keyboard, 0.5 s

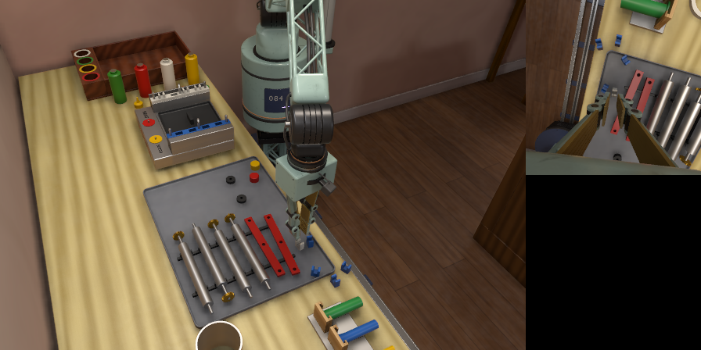R 101 901 764, 0 100 1, -84 0 -54, 18. Base. Camera 980, 0 68 73, 100 0 0

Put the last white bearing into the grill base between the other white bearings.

> f4
